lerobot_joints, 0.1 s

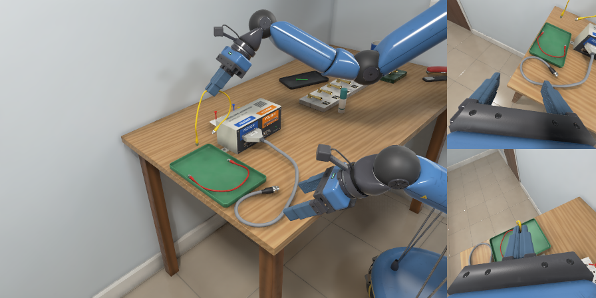R joints 0 45 75 23 -79 153, 795 -125 259, 62 38 -68, 52 -85 0, 4. L joints 7 1 120 23 -77 155, 570 189 140, 70 -30 -64, -39 -92 1, 84. Torso joints 627. Base. Camera 638 794 681, 12 -82 -56, -99 -11 -6
{"right_j1.pos": -0.4, "right_j2.pos": 45.3, "right_j3.pos": 75.2, "right_j4.pos": 22.8, "right_j5.pos": -78.8, "right_j6.pos": 153.1, "right_grip.pos": 4, "left_j1.pos": 7.0, "left_j2.pos": 1.3, "left_j3.pos": 120.3, "left_j4.pos": 23.4, "left_j5.pos": -77.1, "left_j6.pos": 154.8, "left_grip.pos": 90, "t1.pos": 626.7, "forward.pos": 0.0, "left.pos": 0.0, "turn_left.pos": 0.0}

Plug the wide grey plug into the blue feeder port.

{"right_j1.pos": -1.0, "right_j2.pos": 49.0, "right_j3.pos": 65.7, "right_j4.pos": 22.7, "right_j5.pos": -74.1, "right_j6.pos": 151.0, "right_grip.pos": 0, "left_j1.pos": 13.0, "left_j2.pos": 1.4, "left_j3.pos": 120.5, "left_j4.pos": 24.1, "left_j5.pos": -79.5, "left_j6.pos": 152.8, "left_grip.pos": 90, "t1.pos": 626.7, "forward.pos": 0.0, "left.pos": 0.0, "turn_left.pos": 0.0}
